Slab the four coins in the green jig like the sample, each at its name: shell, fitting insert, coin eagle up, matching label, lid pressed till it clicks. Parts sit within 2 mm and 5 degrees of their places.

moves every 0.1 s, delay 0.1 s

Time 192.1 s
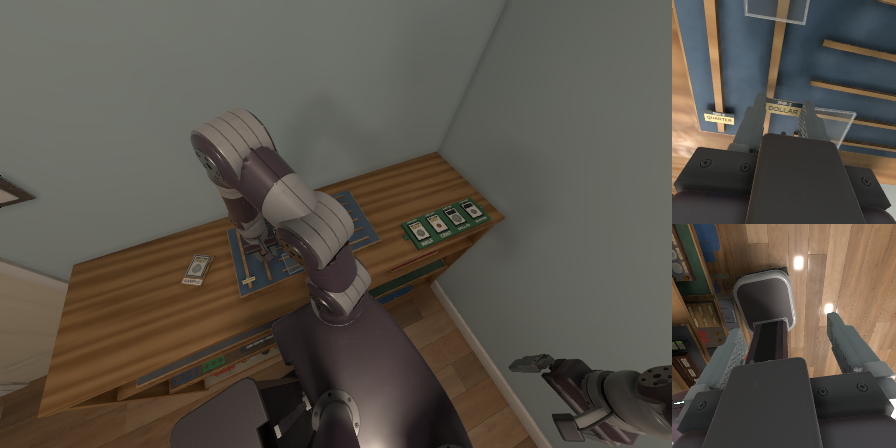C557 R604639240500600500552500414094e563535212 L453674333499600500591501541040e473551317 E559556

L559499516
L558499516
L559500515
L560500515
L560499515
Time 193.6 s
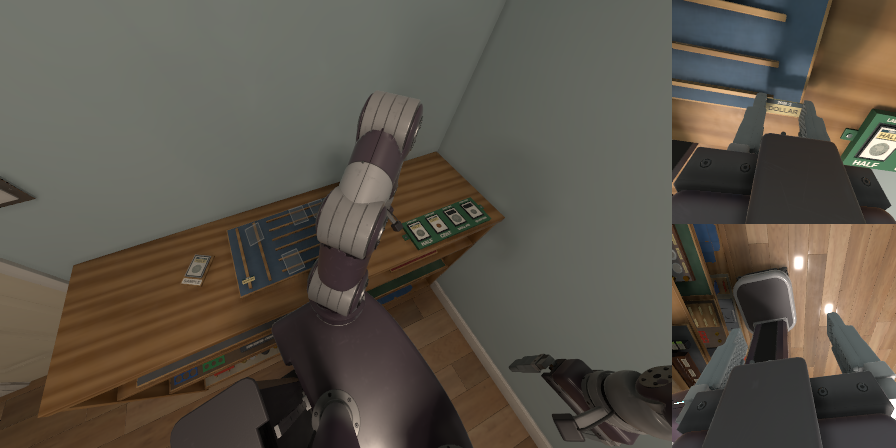C557 R604640240500600500552500414094e563535212 L542674357499600501591501540040e530555330 E559556

L558500515
L558500515
L558499515
L558499515
L558499515
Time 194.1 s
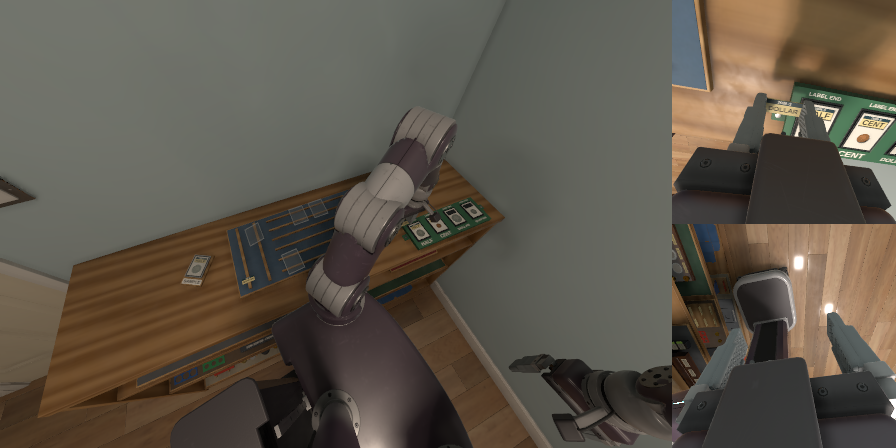C557 R604640240500600500552500414094e563535212 L575674367499600501591501540040e546564332 E559556

L556500514500501499500
L548501512
L538502510
L524504506
L511505503
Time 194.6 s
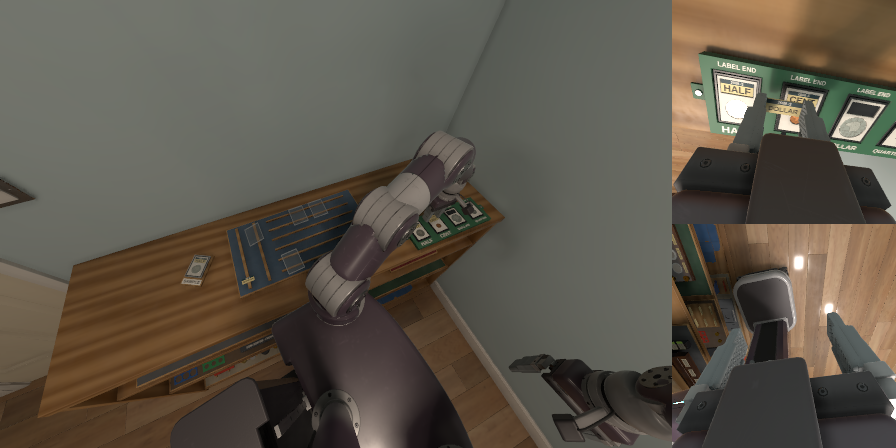C557 R604640240500600500552500414094e562535211 L596675372499600500592501540040e557576334 E559556

L504503501
hold
hold
hold
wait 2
L498499500
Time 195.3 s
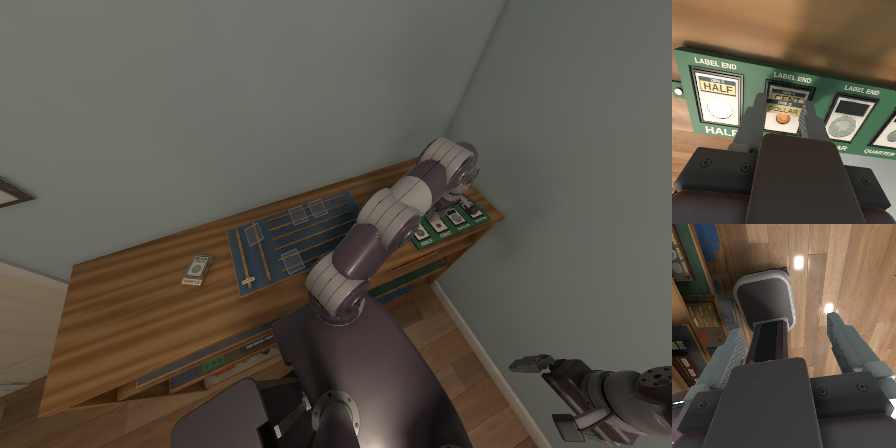C557 R604640240500600500552500414094e562535212 L598676373500600501592500540040e557578335 E559556

hold
hold
hold
B504500500
B516498500
B531496500
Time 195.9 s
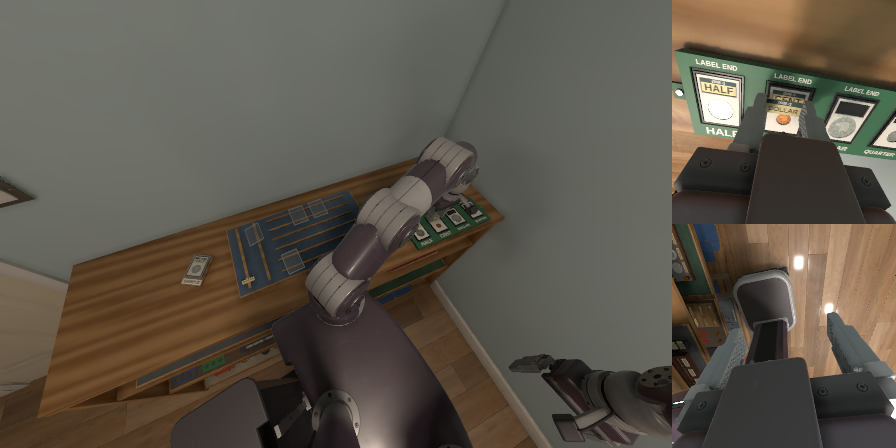C557 R604639240500600500552500414094e565535213 L598676373500600501592500540040e560578336 E559556

B542495500
B546495500
B541496500
B528497500
hold
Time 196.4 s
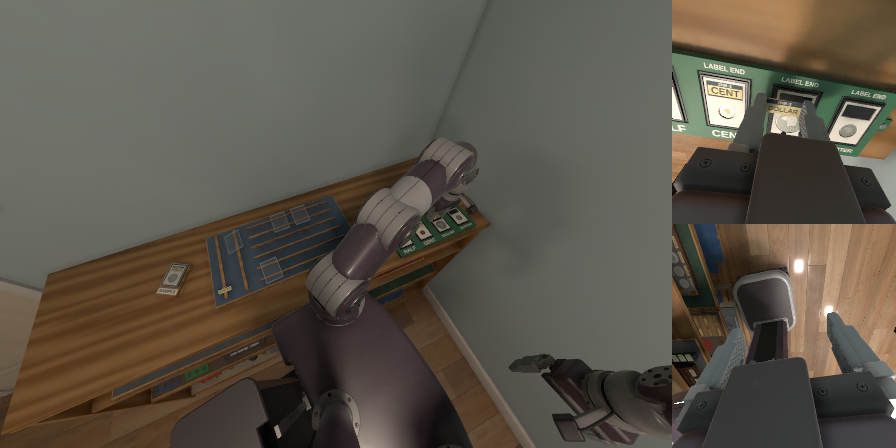C557 R603640240499600500552500415094e561535211 L597677373499600500592501540040e556577334 E559556

hold
hold
hold
hold
hold
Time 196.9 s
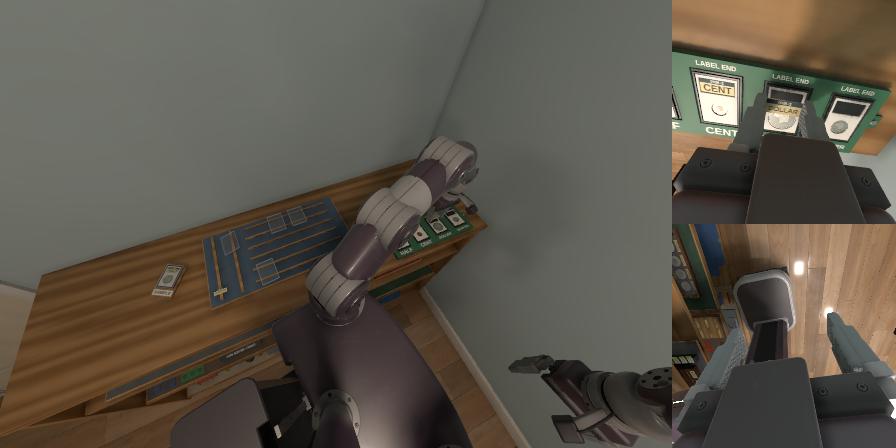C557 R604639240500600500552500414094e564535212 L598676373500600501592500540040e558578335 E559556

hold
hold
hold
hold
hold
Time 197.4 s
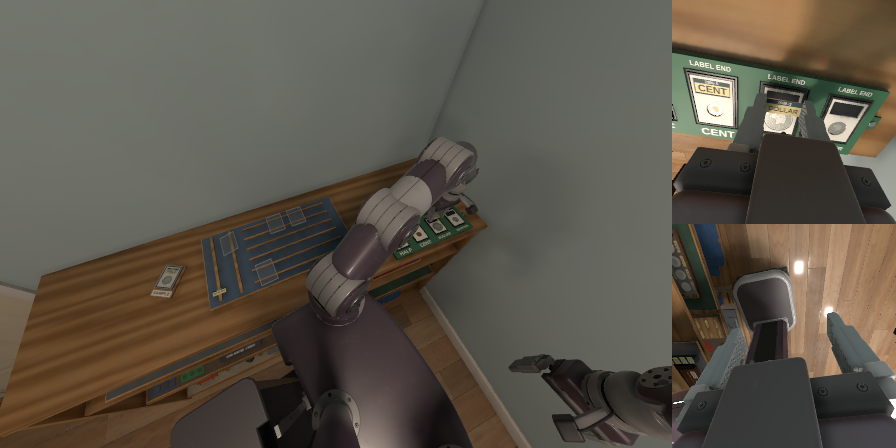C557 R604639240500600500552500414094e563535212 L598676373500600501592500540040e557578335 E559556

hold
hold
hold
hold
hold
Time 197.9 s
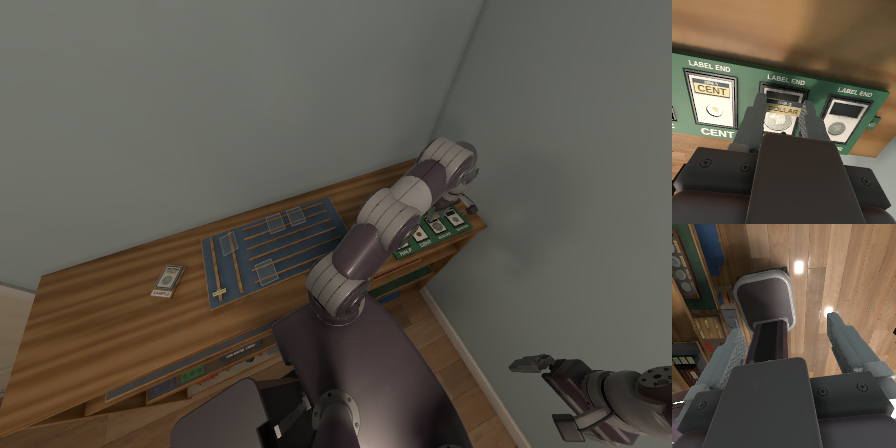C557 R604640240500600500552500414094e562535212 L598676373500600501592500540040e557577335 E559556

L499504498
L499508498
L499509498
L499507499
L499504499
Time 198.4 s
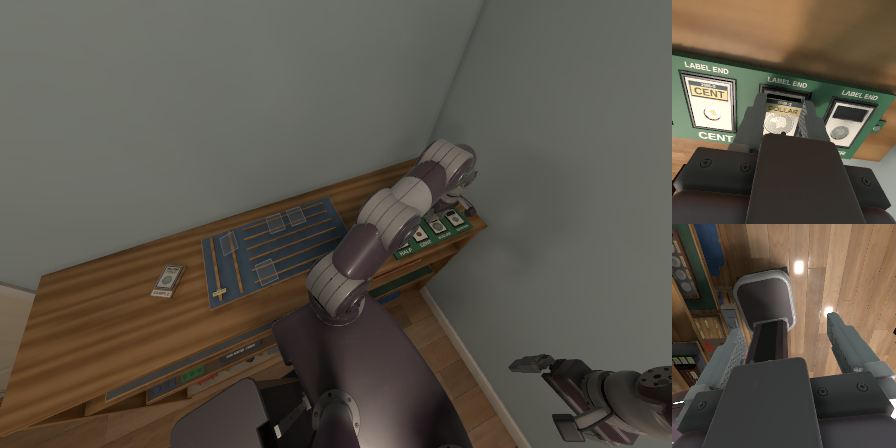C557 R604640240500600500552500414094e562535212 L598680373499600500592500540040e558580335 E559556

L499501499
hold
hold
L500499499500500500509
hold
hold
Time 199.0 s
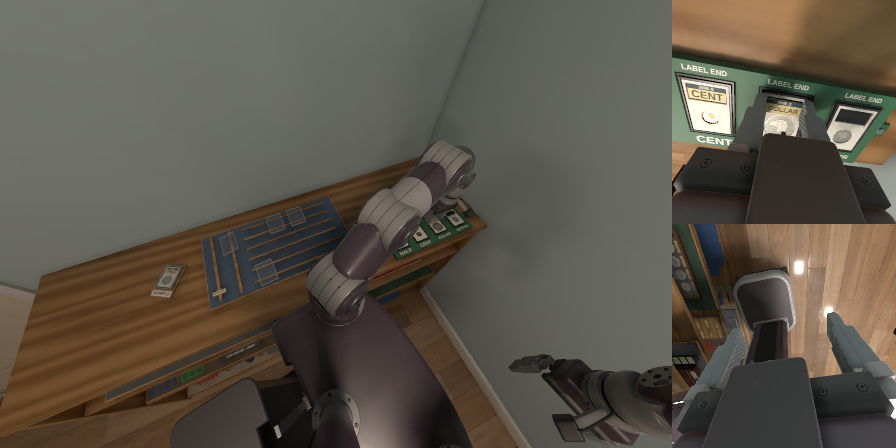C557 R604640240500600500552500414094e562535212 L598680372499600500592500540049e558580335 E559556

L499499500
hold
hold
hold
L498495499
L495491497
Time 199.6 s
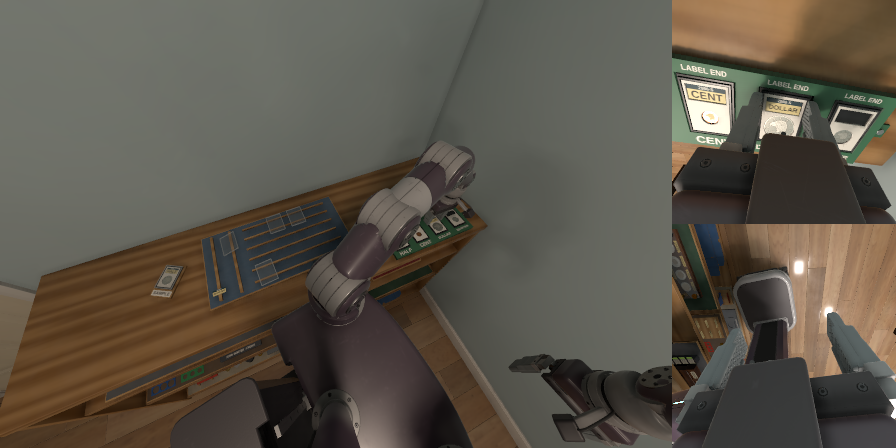C557 R604640240500600500552500414094e562535212 L598680373499600500592500540049e558579335 E559556

L486486494
L476483491
L463482487
L453484484
L448486481
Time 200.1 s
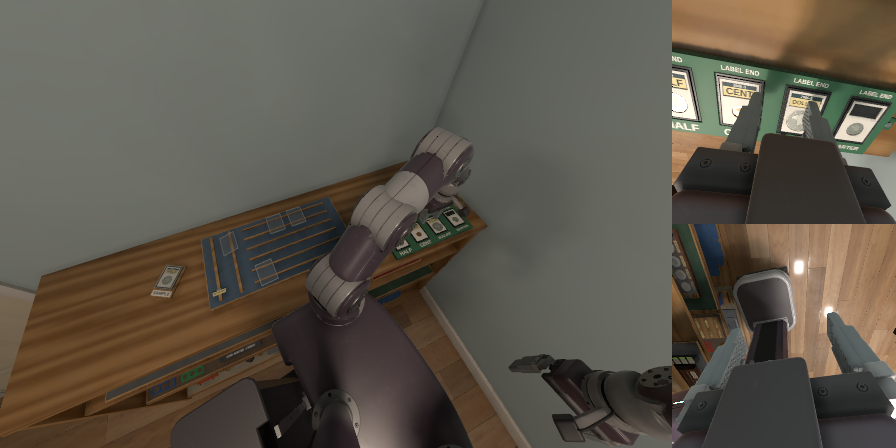C557 R604640240499600500552500414094e562535212 L586673368500600501592500539049e549566332 E559556

L447489481
L446491481
L447493481499499501500
L446494481
L446494481
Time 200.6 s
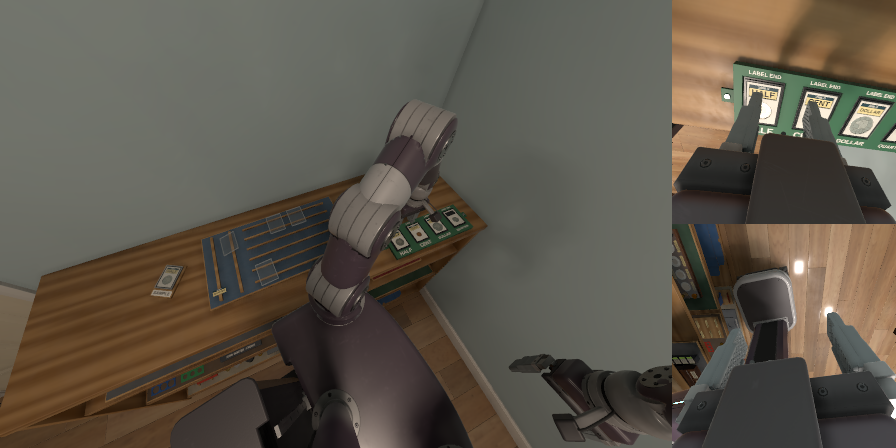C557 R604640240499600500552500414094e563535212 L559668359500600500592499540049e533553326 E559556

L445495480
L446496481
L446497481
L446497481
L445497480
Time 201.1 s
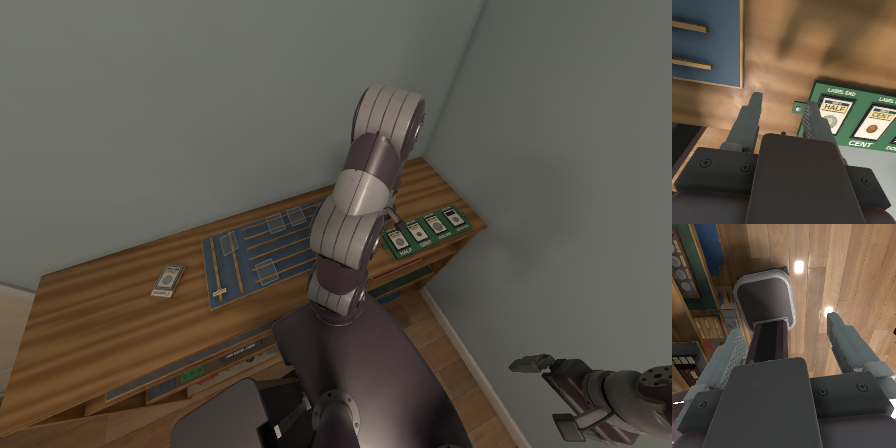C557 R604640240499600500552500414094e563535212 L531666349501600500592499540049e518546321 E559556

L446498480500499501500
L446499481
L446500481
L445500481
L445501481
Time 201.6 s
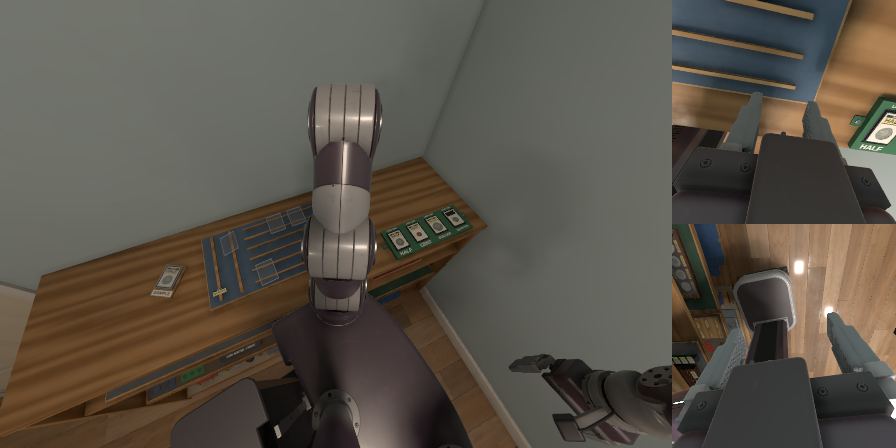C557 R604639240499600500552500414094e563535212 L504666340501600500591499541049e503543315 E559556

L445501480
L446502480
L445503480
L445504480
L446506480
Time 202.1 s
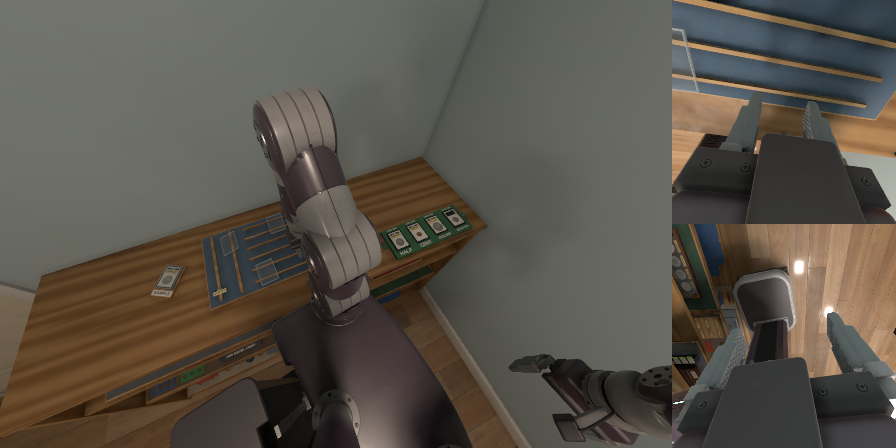C557 R604639240499600500552500414094e563535212 L476667330501600501591498541049e487544311 E559556

L448508480
L455510483
L465511487
L479510491
L490507495
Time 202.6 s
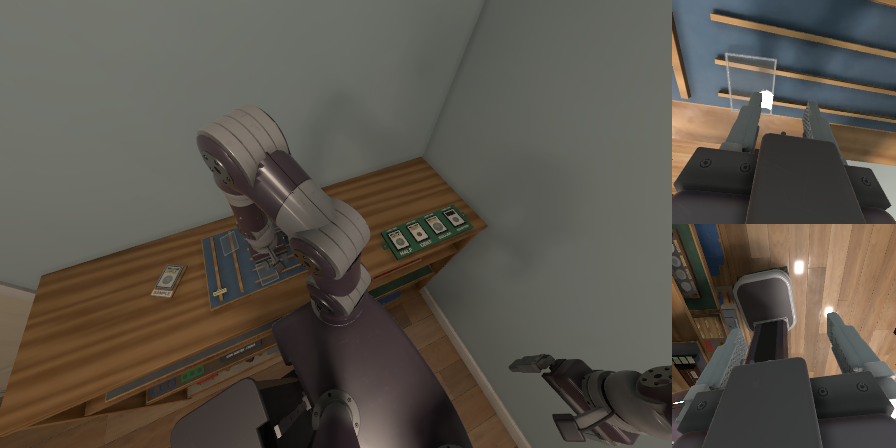C557 R604639240500600500552500414094e563535212 L454672322501600501591499541049e473549309 E559556

L497504498
hold
L500499500
hold
B499500500
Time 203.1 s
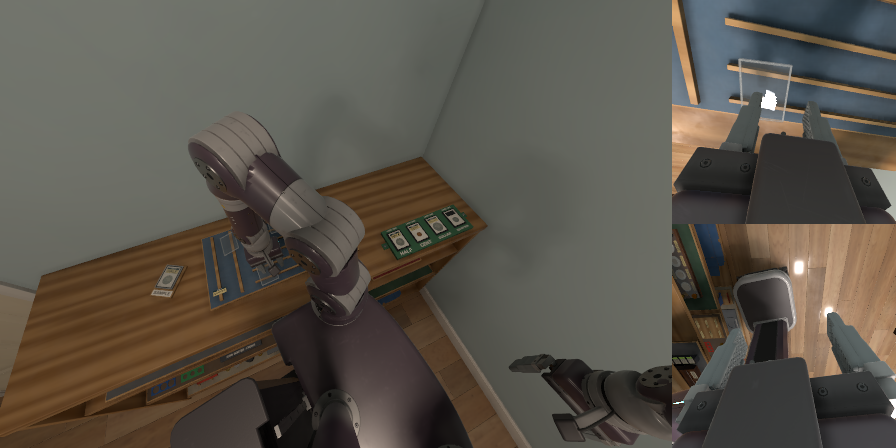C557 R604639240500600500552500414094e563535212 L452673322500600500591500541049e471550309 E559556

B492501500
B479502500
B464504500
B451505500
B443506500
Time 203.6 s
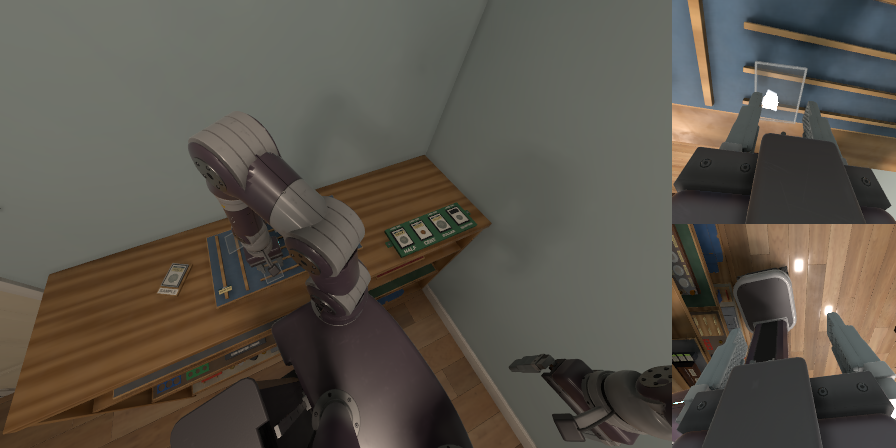C557 R603640240499600500552500415094e561535211 L451673321500600500591500541049e469550308 E559556

B441507501
B442507501
B448506500
B458504500
B472503500
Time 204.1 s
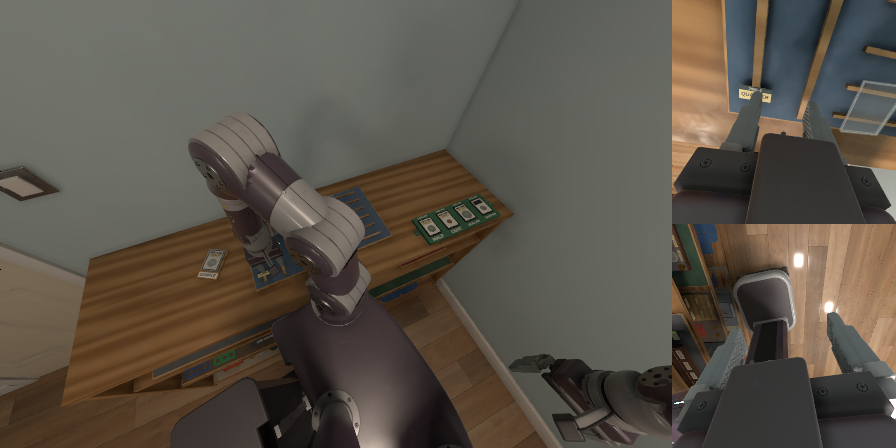C557 R605639240500600500552500414094e563535212 L453673322501600500591499541049e471550309 E559556

B487501500
hold
hold
hold
hold
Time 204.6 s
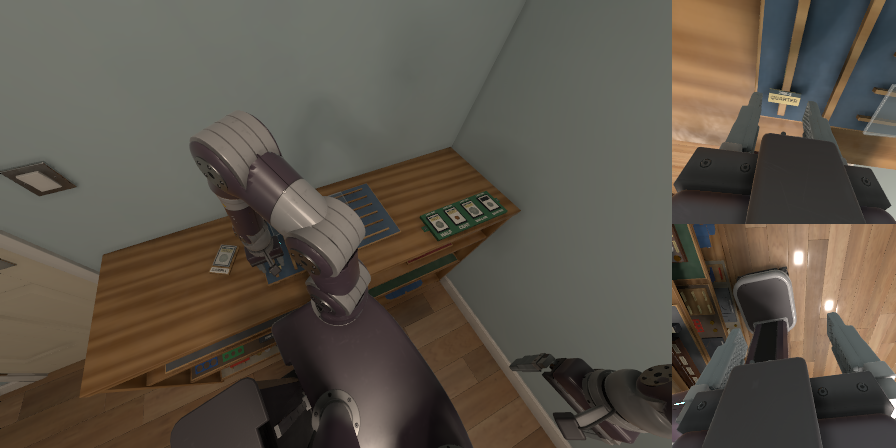C557 R604640240499600500552500414094e562535212 L452673322500600500591500541049e470550309 E559556

hold
hold
hold
hold
hold
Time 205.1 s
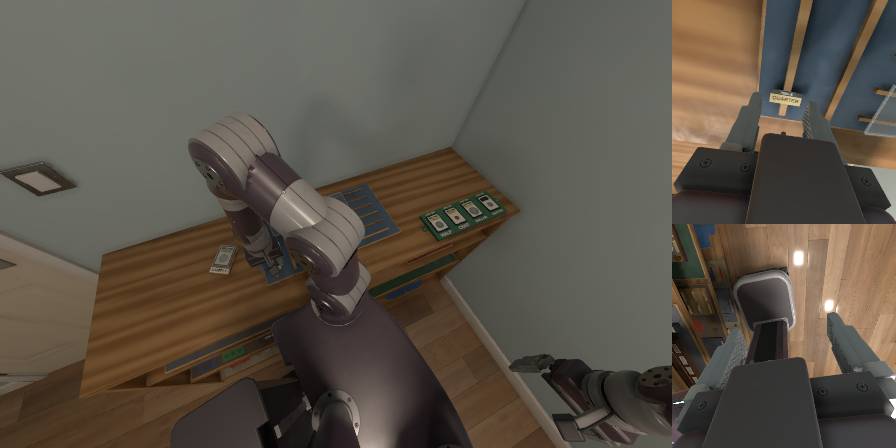C557 R604639240500600500552500414094e563535212 L452673322500600500591500541049e471550309 E559556

hold
hold
hold
hold
L501504500
L502509500
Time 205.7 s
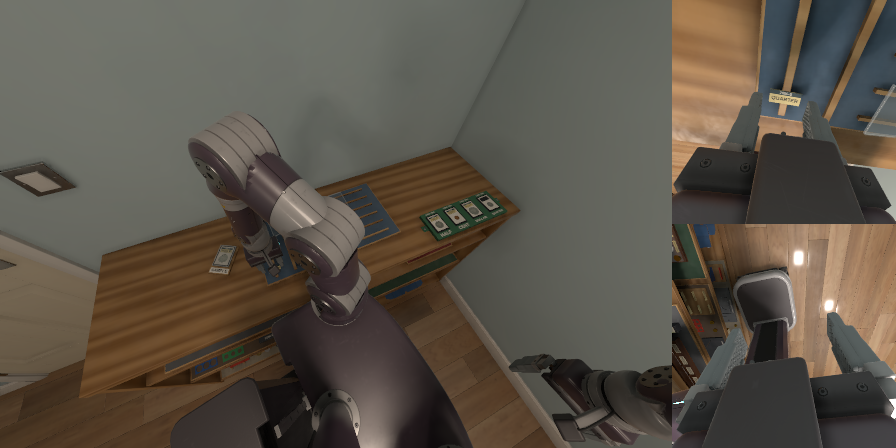C557 R604639240500600500552500414094e563535212 L452673322500600500591500541049e471551309 E559556

L502511500
L501511500
L500508500
L501505499
L501502499
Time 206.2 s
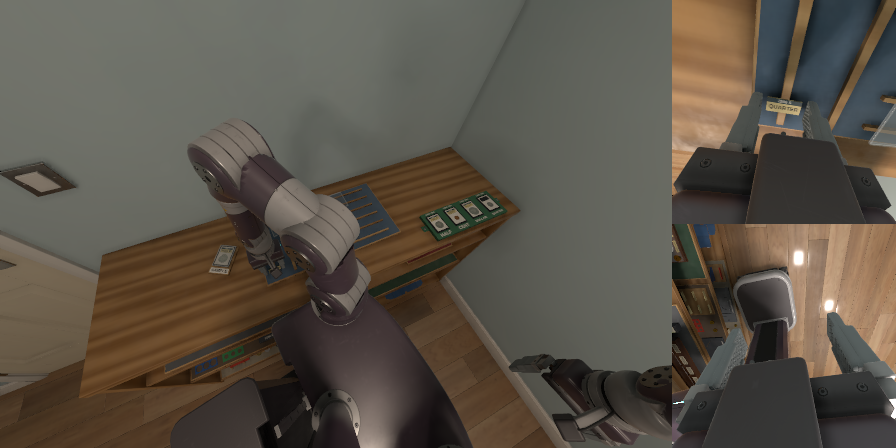C557 R604639240500600500552500414094e563535212 L453679322500600500591500541049e468554312 E559556

hold
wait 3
L501500500
L502500500
hold
hold
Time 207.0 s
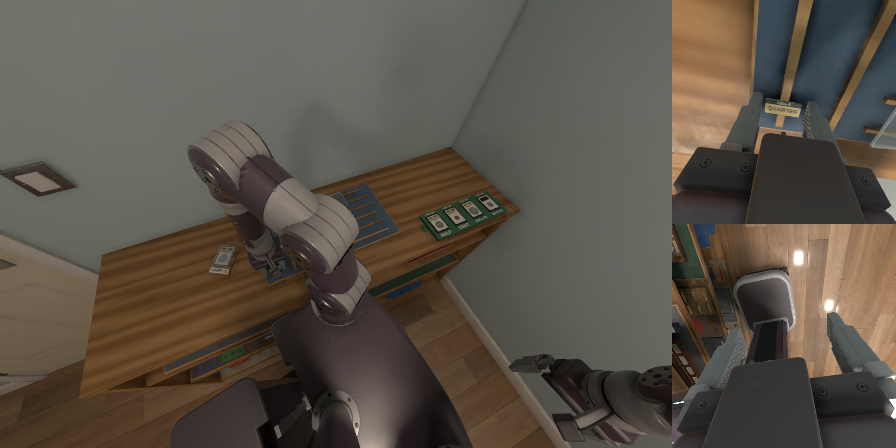C557 R604639240500600500552500414094e563535212 L453680322500600500591500541049e468555312 E559556

hold
L501499499500500500489
hold
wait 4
L502496500
L505491502
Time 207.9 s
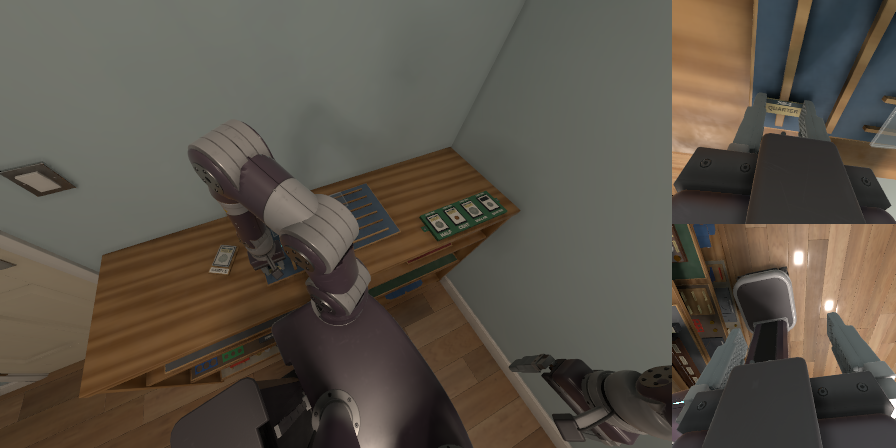C557 R604639240500600500552500414094e563535212 L453679322500600500591500541040e468554312 E559556

L515487505
L526487509
L541490514
L551495518
L556498519
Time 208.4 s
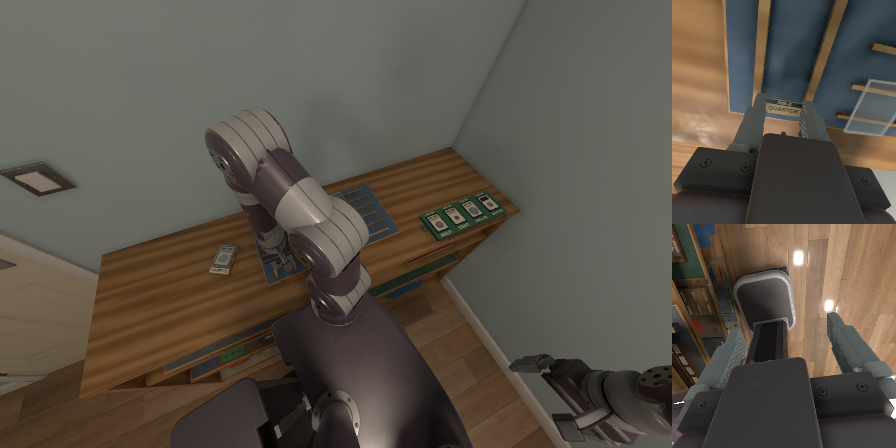C557 R604639240500600500552500414094e563535212 L466674327500600500591500541040e480549315 E559556

L557499519
L557499519e538499516
L557499520e540500513
L557499520e541501510
L558499519e540502508
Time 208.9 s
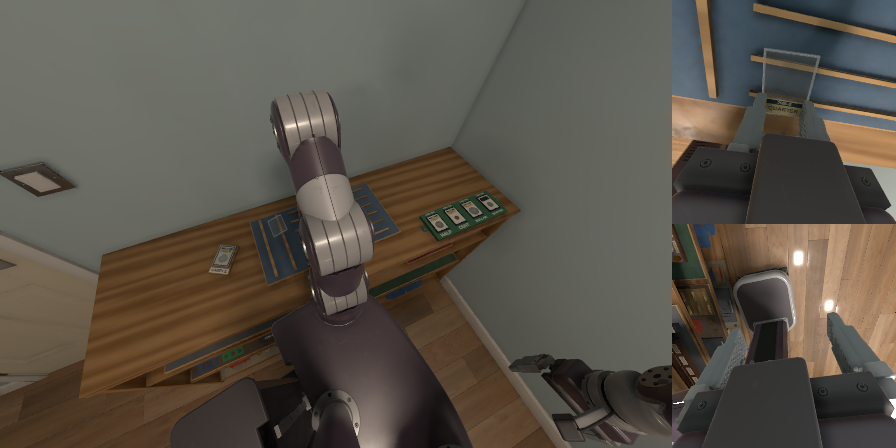C557 R604639240500600500552500414094e563535212 L495674336499600500591501541040e500548323 E559556

L558499519e539503506
L558500519e537504506
L558500519500501499500e535505505
L558499519
L557499518
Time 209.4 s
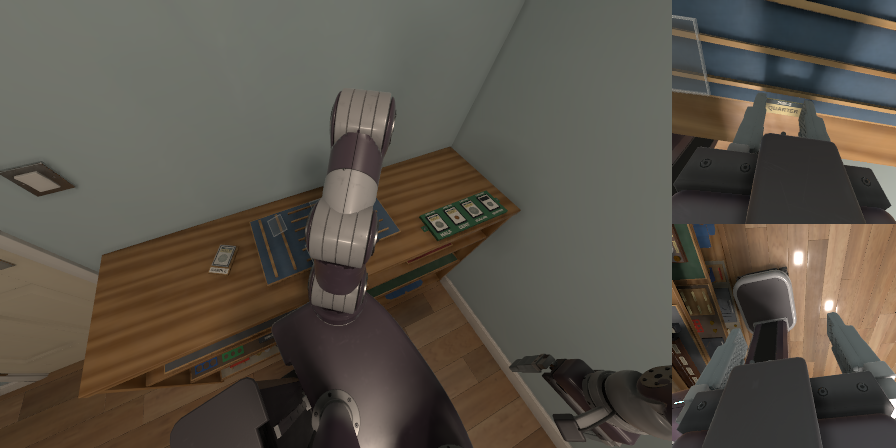C557 R604639240500600500552500414094e563535212 L523674347498600500592502540040e520550326 E559556

L557500518
L557500519
L557499519
L556499518
L556500518
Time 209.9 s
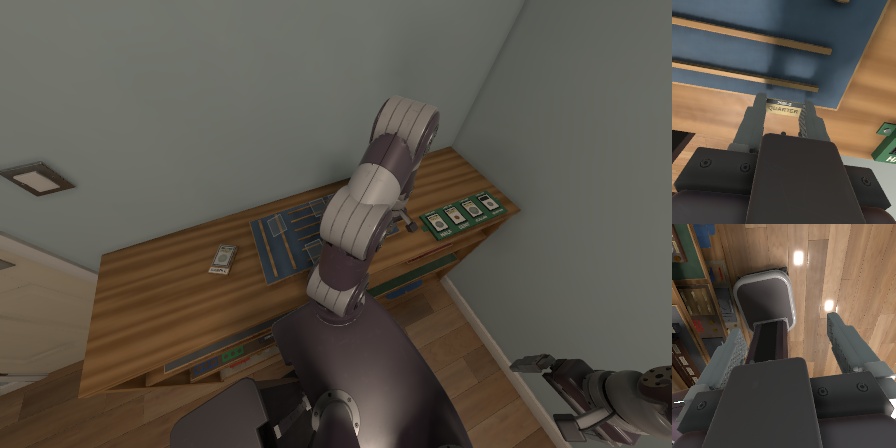C557 R604639240500600500552500414094e562535211 L552673357498600500592502540040e535556329 E559556

L556500519
L556499519
L556499519
L554500518501501498500
L547501516
